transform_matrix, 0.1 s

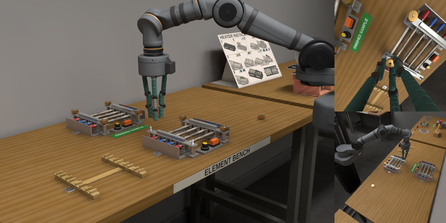R 605 342 97, -1 -1 -100, -29 -96 1, 25. Base. Camera -287 1232 487, 66 -70 -29, -73 -68 -1
matrix: 0.958 -0.287 -0.010 0.605 -0.287 -0.958 -0.012 0.342 -0.006 0.015 -1.000 0.097; gripper: 0.025
base: 0.000 0.000 0.000

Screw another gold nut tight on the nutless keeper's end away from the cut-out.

matrix: 0.987 -0.159 -0.005 0.617 -0.159 -0.987 -0.002 0.357 -0.005 0.002 -1.000 0.086; gripper: 0.001
